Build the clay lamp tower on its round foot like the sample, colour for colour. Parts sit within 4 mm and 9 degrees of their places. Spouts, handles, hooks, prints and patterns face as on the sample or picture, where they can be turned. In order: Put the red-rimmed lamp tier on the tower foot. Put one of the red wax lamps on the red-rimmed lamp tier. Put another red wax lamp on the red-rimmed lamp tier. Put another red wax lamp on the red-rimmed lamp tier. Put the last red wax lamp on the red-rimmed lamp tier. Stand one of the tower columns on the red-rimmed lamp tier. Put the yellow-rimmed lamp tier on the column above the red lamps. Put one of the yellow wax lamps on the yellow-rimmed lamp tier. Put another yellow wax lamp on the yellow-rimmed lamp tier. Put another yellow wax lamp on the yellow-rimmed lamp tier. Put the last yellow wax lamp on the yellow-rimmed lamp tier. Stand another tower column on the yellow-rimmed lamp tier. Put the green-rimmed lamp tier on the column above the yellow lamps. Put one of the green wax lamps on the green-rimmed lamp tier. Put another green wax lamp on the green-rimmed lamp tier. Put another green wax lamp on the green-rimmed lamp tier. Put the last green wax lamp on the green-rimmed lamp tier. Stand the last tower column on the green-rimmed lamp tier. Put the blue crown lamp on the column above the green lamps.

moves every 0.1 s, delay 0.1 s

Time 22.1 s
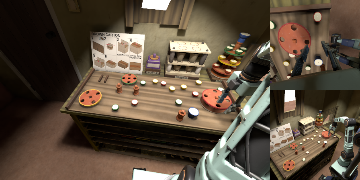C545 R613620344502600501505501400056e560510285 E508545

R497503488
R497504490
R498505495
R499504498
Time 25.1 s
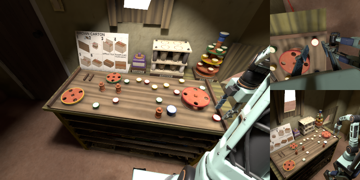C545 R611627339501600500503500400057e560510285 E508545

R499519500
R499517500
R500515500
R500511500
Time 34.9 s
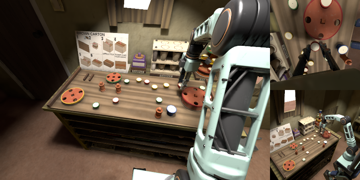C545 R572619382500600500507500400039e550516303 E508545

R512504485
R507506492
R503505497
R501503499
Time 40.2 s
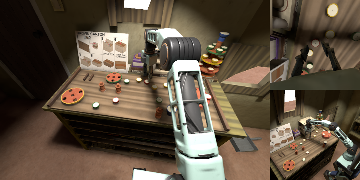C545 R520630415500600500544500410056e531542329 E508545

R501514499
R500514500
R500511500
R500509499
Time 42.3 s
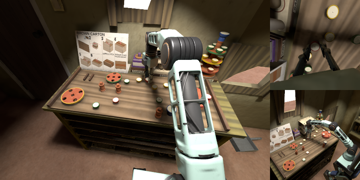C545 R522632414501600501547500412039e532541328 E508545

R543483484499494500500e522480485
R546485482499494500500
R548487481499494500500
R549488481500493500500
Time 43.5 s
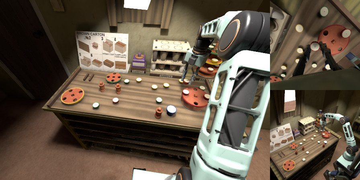C545 R582617391500600500569500428039e559524310 E508545

R527505490
R519509493500499500500
R510510496
R504507499
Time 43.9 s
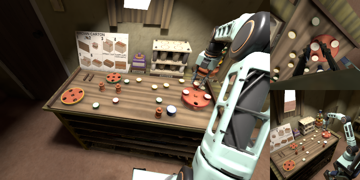C545 R595620386500600500572500431039e565525308 E508545

R500504500
hold
hold
hold
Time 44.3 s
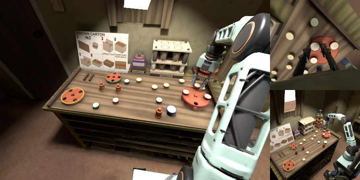C545 R595622386501600500572500431039e565525308 E508545

R499502500
R499505500
R499507501
R500507501
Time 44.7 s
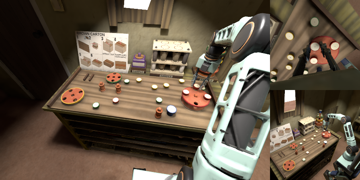C545 R595623386501600500572500431039e565525309 E508545

R500506500
R500505500
R500504500
hold
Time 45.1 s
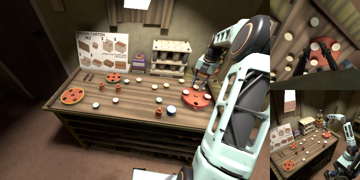C545 R595626386501600500572500431039e565526309 E508545

hold
hold
R500500500500500500512
hold
hold
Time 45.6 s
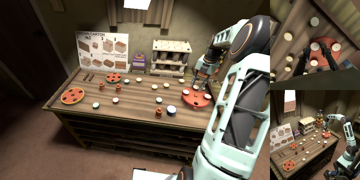C545 R595626386501600500572500431041e565526309 E508545

hold
hold
hold
R500495500
R500489500
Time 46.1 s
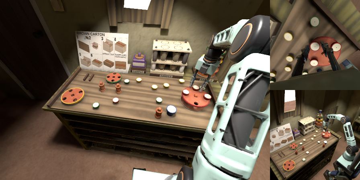C545 R595626386501600500572500431051e565526309 E508545

R498482499500499500500
R494479499500498500505
R483482498500496500500
R471488497500495500500
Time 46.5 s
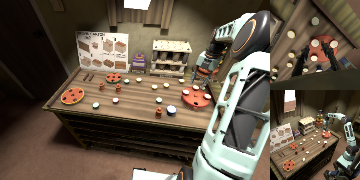C545 R593618386501600500574500433055e564524307 E508545

R459493496500493500500
R450497495499492500500
R447500494499492500500
R447502494500492500500
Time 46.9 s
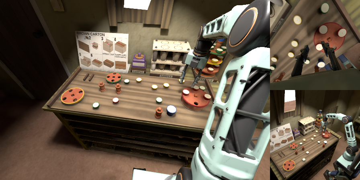C545 R575616384501600500581499441056e556518303 E508545

R446503494500491500500
R446504494500491500500e486494494
R446504494500491501500
R447504494500492501500
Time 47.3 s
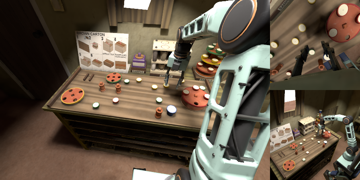C545 R551617381501600500588499452056e548514300 E508545

R446505494499492500500
R446506494499491500500
R446506494500491501500
R446506494500492501500
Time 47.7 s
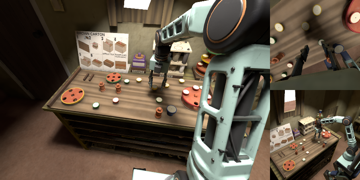C545 R528619378501600500593499464056e542513299 E508545

R446507494500492500500
R446507494500491500500
R446507493500491501500
R446507494500492501500
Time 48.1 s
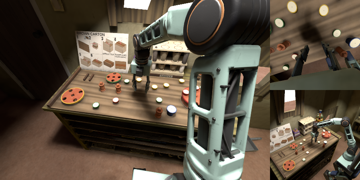C545 R504622375501600500597499476056e534514301 E508545

R448508494500492501500
R449508494500492501500
R455508495500493500500
R460507496500494500500
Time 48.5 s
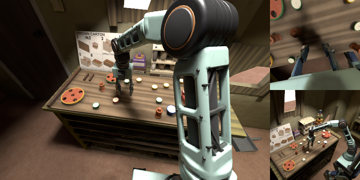C545 R482626372501600500599499488056e526518305 E508545

R467507496500495501500
R476506497
R485506498
R492505500
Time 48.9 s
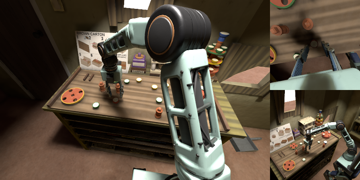C545 R469629371501600500600499493056e518522309 E508545

R497503500
hold
R500500500
hold
hold
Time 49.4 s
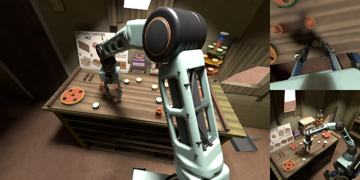C545 R468630371501600500600499493056e518522309 E508545

R501503499
R502506498
R503511498
R502514498e502503504
R501513499e502504505
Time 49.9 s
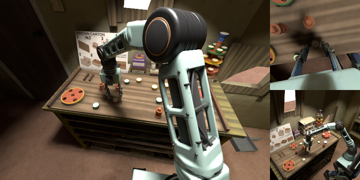C545 R468632370501600500600499493056e518523310 E508545

R500511500
R500510500
R500508500
R500504500
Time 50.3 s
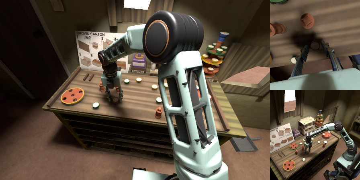C545 R469638370500600500600500493056e518524312 E508545

R500501500501500500472
R500501500
hold
hold
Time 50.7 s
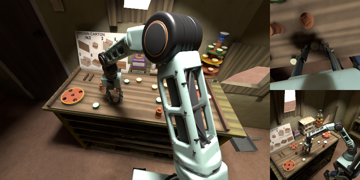C545 R469639370501600501600499493049e518525312 E508545

hold
hold
hold
R500495500
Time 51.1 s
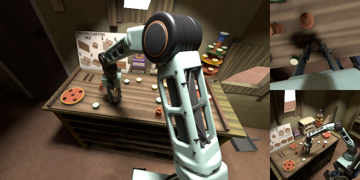C545 R469639370501600501600499493039e518525312 E508545

R501490500
R507486499
R516485498
R529485497
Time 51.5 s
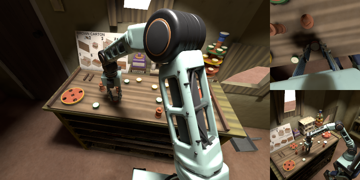C545 R470635370501600501600500493039e519523310 E508545

R540487495499501500500
R548488495
R551489495499501499500
R552490494
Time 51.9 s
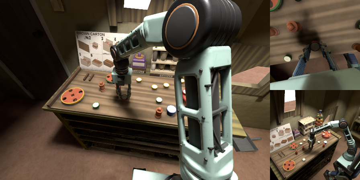C545 R486629368500600501600500493039e527516303 E508545

R552490494500501499500
R553491494500502499500
R553491494
R552492494499501500500
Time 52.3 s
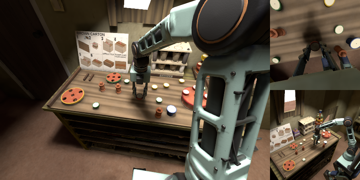C545 R509625366501600501600500491039e536511295 E508545

R552493494499501500500
R552493495500501499500
R552493494500501499500
R553493494
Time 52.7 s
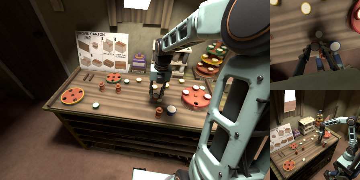C545 R531622363500600500599500489039e542508288 E508545

R553494494499501500500
R552495495499502499500
R552495495500502499500
R552496494
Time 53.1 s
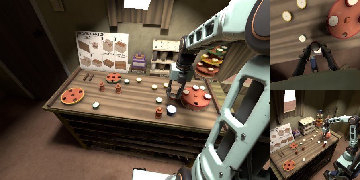C545 R554619361500600500599500487039e547507285 E508545

R550498494
R546500495500501499500
R539502496
R531505496
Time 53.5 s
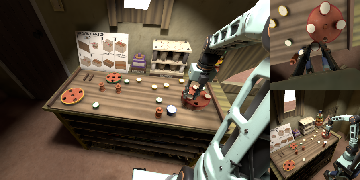C545 R576618359500600500599500486039e552508284 E508545

R521507498
R511508499e509503503
R504507500500501500500
R501504500
